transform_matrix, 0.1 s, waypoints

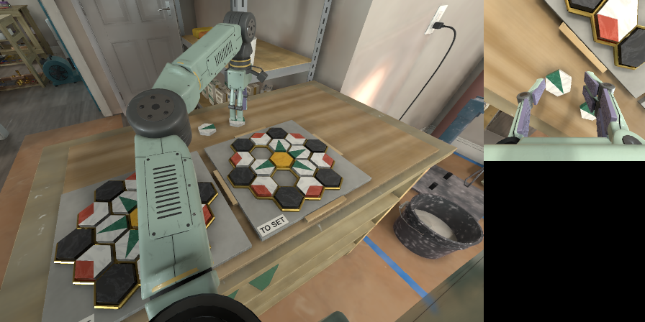R 791 -307 74, 0 0 -100, -69 72 0, 68. Base. Head -26 43. Camera 230 -37 418, 65 -32 -69, -44 -90 0
matrix: -0.720 -0.694 -0.001 0.791 -0.694 0.720 -0.005 -0.307 0.004 -0.003 -1.000 0.074; gripper: 0.068
base: 0.000 0.000 0.000
head: -0.458 0.758

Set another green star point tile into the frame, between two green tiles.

matrix: -0.763 -0.646 0.009 0.813 -0.646 0.763 -0.004 -0.306 -0.004 -0.009 -1.000 0.068
base: 0.000 -0.001 0.000
head: -0.455 0.757
